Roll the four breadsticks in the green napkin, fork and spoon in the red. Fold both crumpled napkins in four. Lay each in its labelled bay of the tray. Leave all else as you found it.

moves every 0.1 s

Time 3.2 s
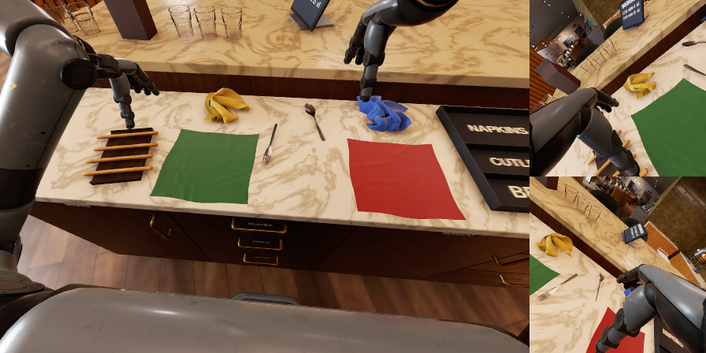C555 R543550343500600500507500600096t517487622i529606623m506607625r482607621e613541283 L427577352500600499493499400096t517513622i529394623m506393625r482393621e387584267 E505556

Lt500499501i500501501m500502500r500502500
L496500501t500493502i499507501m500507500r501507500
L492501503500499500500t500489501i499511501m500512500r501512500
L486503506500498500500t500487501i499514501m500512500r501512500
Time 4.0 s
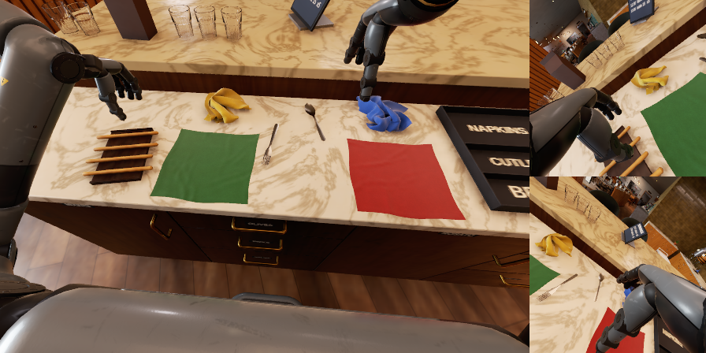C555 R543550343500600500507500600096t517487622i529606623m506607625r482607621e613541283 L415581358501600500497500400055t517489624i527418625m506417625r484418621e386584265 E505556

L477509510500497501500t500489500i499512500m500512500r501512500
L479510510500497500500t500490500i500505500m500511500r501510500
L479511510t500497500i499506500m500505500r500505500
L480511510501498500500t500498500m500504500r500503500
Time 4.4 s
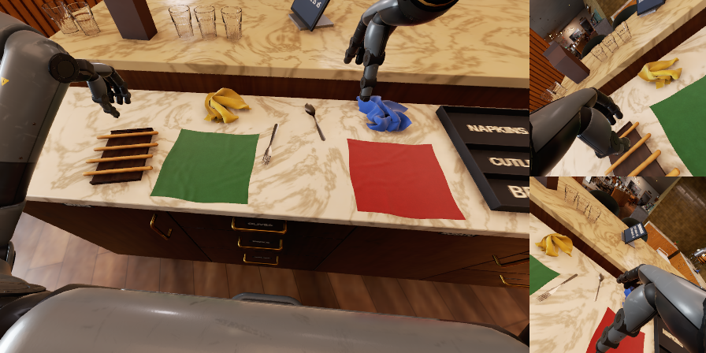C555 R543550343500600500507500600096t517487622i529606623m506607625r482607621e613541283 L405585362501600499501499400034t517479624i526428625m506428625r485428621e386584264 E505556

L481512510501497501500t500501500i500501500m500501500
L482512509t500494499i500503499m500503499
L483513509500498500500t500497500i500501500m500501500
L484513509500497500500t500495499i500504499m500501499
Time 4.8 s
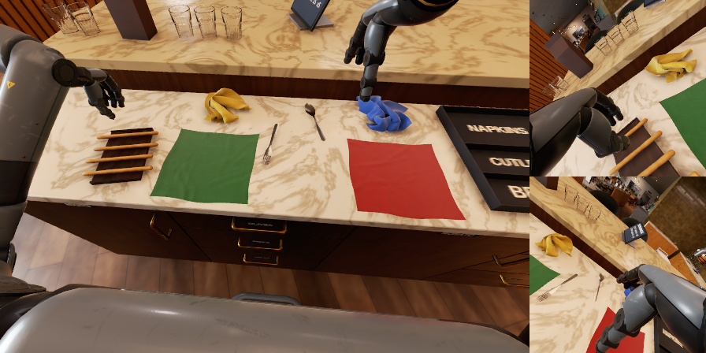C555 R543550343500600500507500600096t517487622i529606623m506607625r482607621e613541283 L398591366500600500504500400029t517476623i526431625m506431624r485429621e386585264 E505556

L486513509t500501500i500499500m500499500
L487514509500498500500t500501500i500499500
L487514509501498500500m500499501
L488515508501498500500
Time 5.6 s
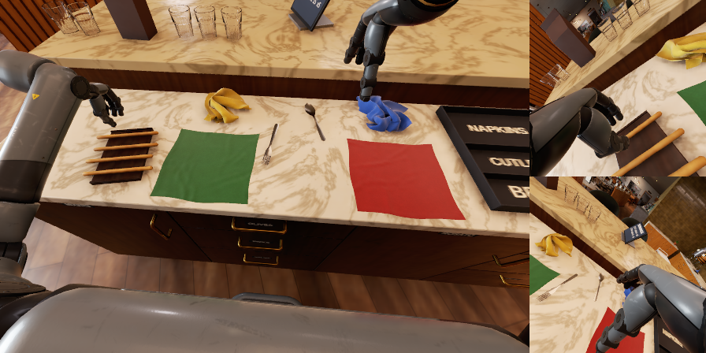C555 R543550343500600500507500600096t517487622i529606623m506607625r482607621e613541283 L387605373500600499510499401030t517476623i526430625m506430625r485429621e388587265 E505556

L492521507501499500500
L493521507501498500500
L494521506
L496516505500499500500
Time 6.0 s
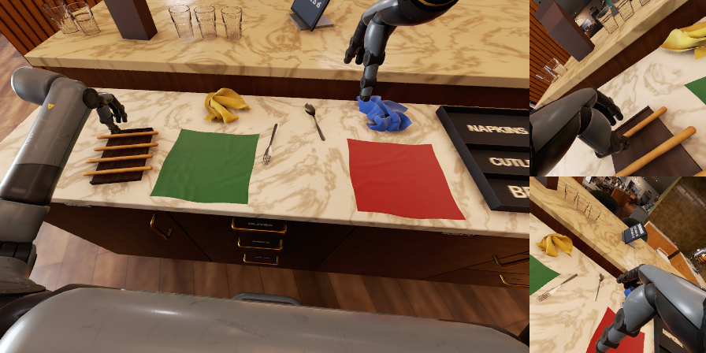C555 R543550343500600500507500600096t517487622i529606623m506607625r482607621e613541283 L384614376500600500512500401030t517476623i526430625m506430625r485429621e390589265 E505556

L497512504
L499506502
L500502500
hold
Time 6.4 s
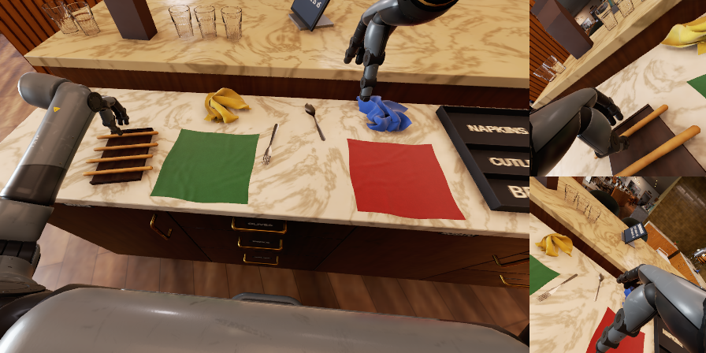C555 R543550343500600500507500600096t517487622i529606623m506607625r482607621e613541283 L384616377500600500512500401030t517476623i526430625m506430625r485429621e391590266 E505556

hold
L500501500t500499500i500501500m500502500r500502500
L500504500t500498500m500501500r500503500
L500506500t500491498i500505499m500503499
L500508500t500499500i500501500m500501500
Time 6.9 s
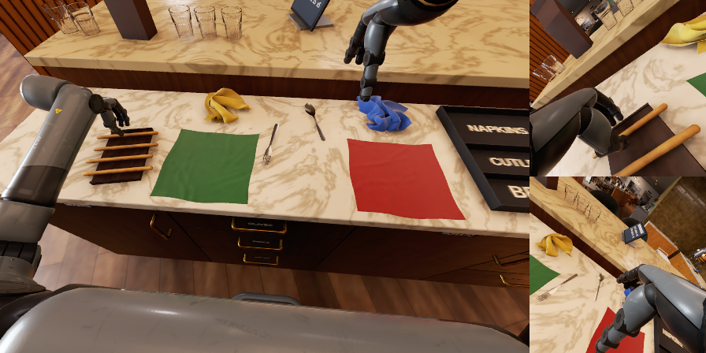C555 R543550343500600500507500600096t517487622i529606623m506607625r482607621e613541283 L384618377500600500512500401025t517474623i525432624m506431625r486432621e391590266 E505556

L500509500t500493499i500504499m500503499
L499510499t500503501i500500501m500501500
L499510499t500498500i500501500m500501500
L500509500t500503501i500499501
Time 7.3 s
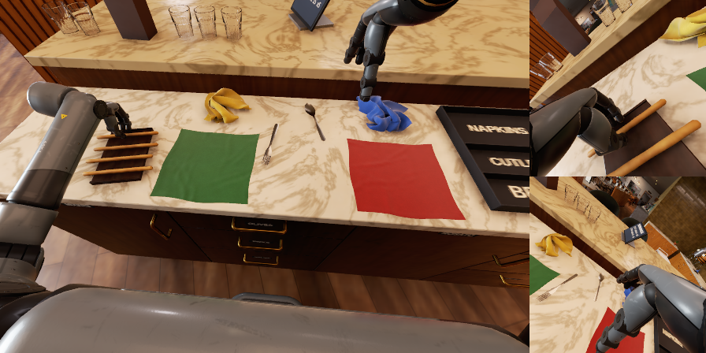C555 R543550343500600500507500600096t517487622i529606623m506607625r482607621e613541283 L384622377500600500512500401021t517471623i525434625m506433624r486432621e392591265 E505556

L501507500i500499500
L500504500
L500502499
Lt500501500
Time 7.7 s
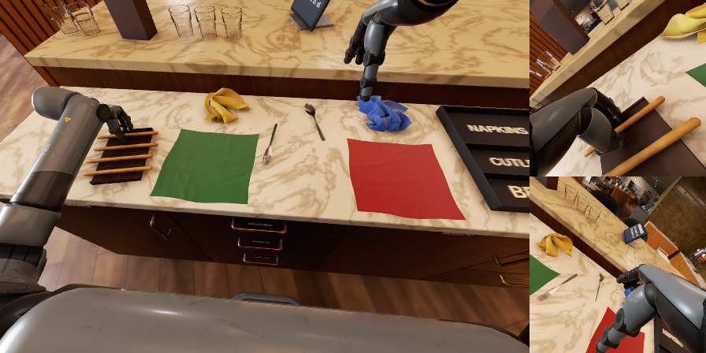C555 R543550343500600500507500600096t517487622i529606623m506607625r482607621e613541283 L384624377500600500512500401023t517473624i525433625m506433624r486432621e392592265 E505556

L500500500
hold
Lt500497500i500502500m500502500r500503500
Lt500495500i500505500m500505500r500505500
Lr500505500
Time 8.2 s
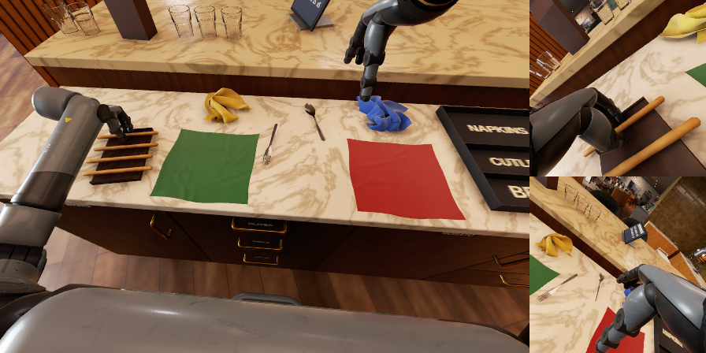C555 R543550343500600500507500600096t517487622i529606623m506607625r482607621e613541283 L384624377500600500512500401017t517470624i525436625m506436624r486436621e392592265 E505556

Lt500496500i500505500m500505500r500505500
Lt500496500i500505500m500505500r500505500
Lt500496500i500505500m500505500r500505500
Lt500496500i500505500m500505500r500505500
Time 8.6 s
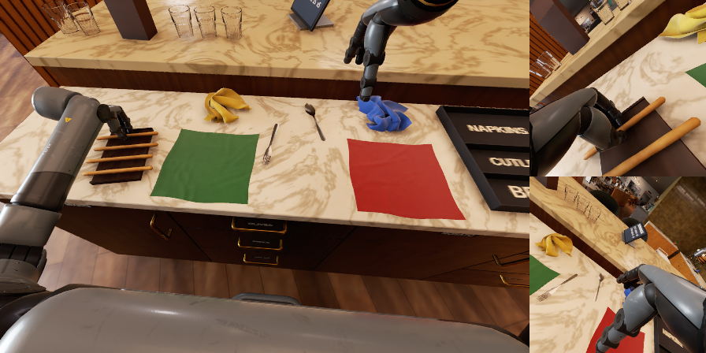C555 R543550343500600500507500600096t517487622i529606623m506607625r482607621e613541283 L384624377500600500512500401009t517466624i525441625m506442625r486442621e392592265 E505556

Lt500499500i500501500m500501500r501506500
Lt500496498i500502499m500501499
Lt501493498i500503499
Li500503499
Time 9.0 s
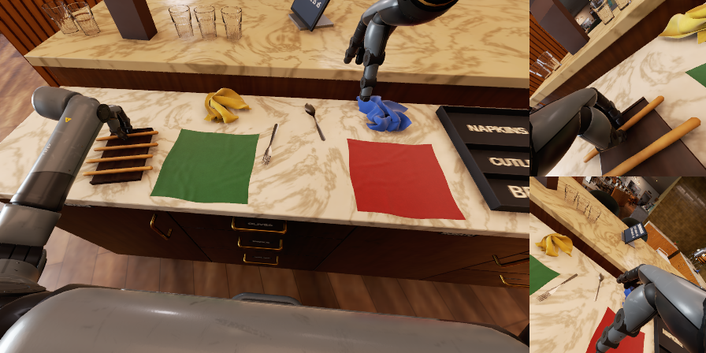C555 R543550343500600500507500600096t517487622i529606623m506607625r482607621e613541283 L384624377500600500512500401007t517466623i525442625m506442624r487446621e392592265 E505556

Lt500493498i500504498m500502499
Lr500502499
Li500504499
hold
hold
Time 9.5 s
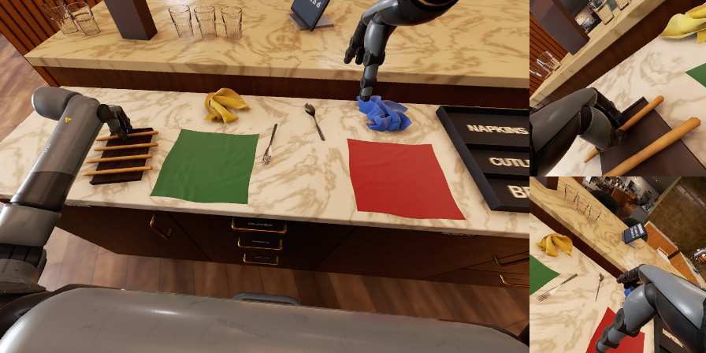C555 R543550343500600500507500600096t517487622i529606623m506607625r482607621e613541283 L384624377500600500512500401006t517465623i524442625m506443624r487446621e392592265 E505556

L500497500
L500494500
L500490500
L500488499
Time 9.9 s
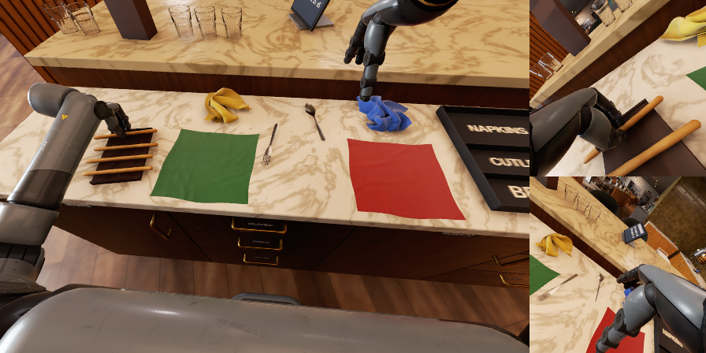C555 R543550343500600500507500600096t517487622i529606623m506607625r482607621e613541283 L384621377500600500512500401006t517465623i524442625m506443624r487446621e392591265 E505556

L500486499
L500486500
L500489500
L500493500
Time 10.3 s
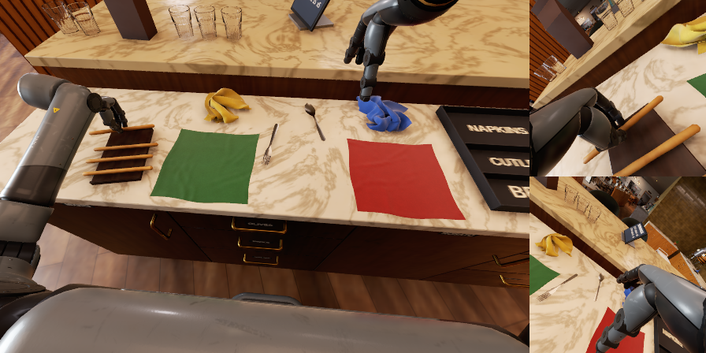C555 R543550343500600500507500600096t517487622i529606623m506607625r482607621e613541283 L384616377500600500512500401006t517465623i524442625m506443624r487446621e391590266 E505556

L500496500
hold
hold
hold
L507499499
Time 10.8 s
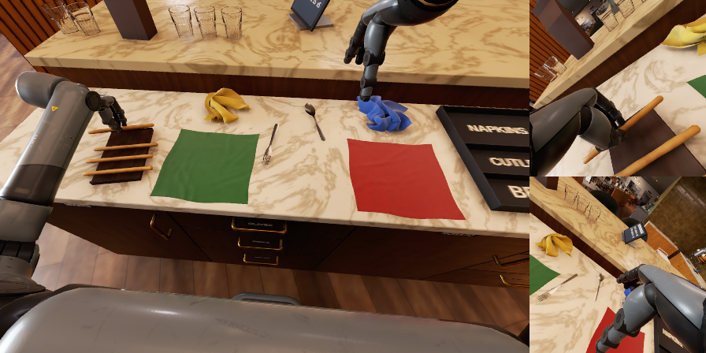C555 R543550343500600500507500600096t517487622i529606623m506607625r482607621e613541283 L384616377500600500512500401006t517465623i524442625m506443624r487446621e390590266 E505556

L515497498500501500500
L524496497500503501500
L532496496500504500500
L537497495500504500500
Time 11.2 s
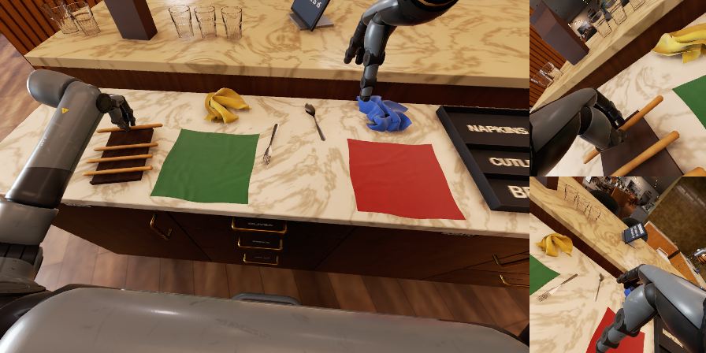C555 R543550343500600500507500600096t517487622i529606623m506607625r482607621e613541283 L393614376500600500509500400006t517465623i524442625m506443624r487446621e391591265 E505556

L539497495500504500500
L540498495500505500500
L540499495499505500500
L540499495499505499500
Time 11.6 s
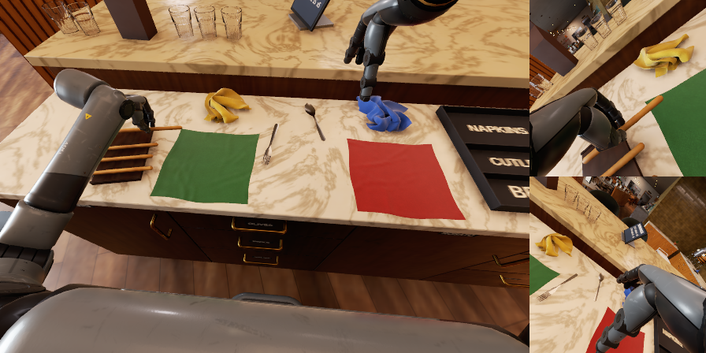C555 R543550343500600500507500600096t517487622i529606623m506607625r482607621e613541283 L408613374499600500503500400006t517465623i524442625m506443624r487446621e394594266 E505556

L540500495500504499500
L540501495500504500500
L540502495500505500500
L539504495500505500500t501494498m500501500
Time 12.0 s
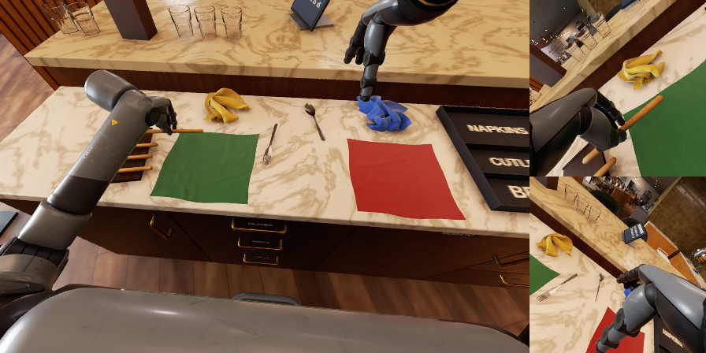C555 R543550343500600500507500600096t517487622i529606623m506607625r482607621e613541283 L428614372500600500495500400006t517465623i524442625m506443624r487446621e397596268 E505556

L539506495500504499500
L540508495500504499500
L539509495500504500500
L536510495500504500500
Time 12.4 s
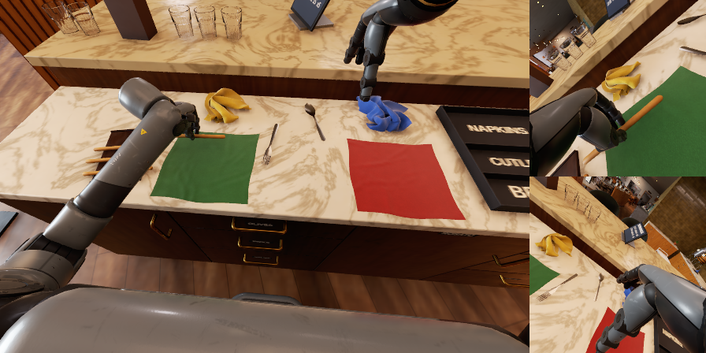C555 R543550343500600500507500600096t517487622i529606623m506607625r482607621e613541283 L445617370500600500489500401006t517465623i524442625m506443624r487447621e402600271 E505556

L533510496500504500500
L526508497500503500500
L518506497500502499500
L509503498
